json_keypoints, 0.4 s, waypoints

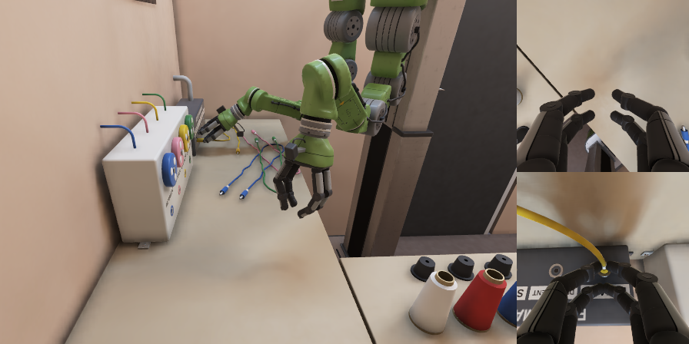R 633 -56 70, 82 -3 -57, 4 100 0, 3, tips 18 -7 146, 18 12 147, -18 5 145, -18 -5 145. L 381 544 137, 16 20 -97, 73 -68 -1, 24, tips 18 20 146, 18 -20 147, -18 -20 147, -18 20 146. Base. Camera 506 1030 474, -8 -88 -47, -100 8 2
{"right": {"points": [534.7, -52.3, 138.8, 632.4, -67.3, 69.8, 633.3, -44.6, 69.8], "thumb": [18.5, -7.1, 146.5], "index": [18.4, 11.6, 147.1], "middle": [-18.4, 5.1, 145.0], "ring": [-18.4, -5.0, 145.2]}, "left": {"points": [361.4, 520.5, 252.7, 397.1, 529.1, 136.4, 364.9, 558.9, 137.0], "thumb": [18.4, 20.1, 146.4], "index": [18.4, -19.7, 146.7], "middle": [-18.4, -19.7, 146.7], "ring": [-18.4, 19.7, 146.5]}, "base": [0.0, 0.0, 0.000]}

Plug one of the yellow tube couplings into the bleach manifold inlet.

{"right": {"points": [535.6, -51.3, 138.3, 632.8, -70.7, 69.0, 634.1, -39.8, 68.9], "thumb": [18.4, -17.4, 145.9], "index": [18.4, 16.4, 145.5], "middle": [-18.4, 17.2, 145.5], "ring": [-18.4, -17.1, 145.7]}, "left": {"points": [361.1, 520.2, 252.9, 397.0, 528.8, 136.6, 364.6, 558.7, 137.2], "thumb": [18.4, 20.1, 146.8], "index": [18.4, -20.0, 146.8], "middle": [-18.4, -20.0, 146.8], "ring": [-18.4, 20.3, 146.7]}, "base": [-0.4, 0.0, 0.000]}
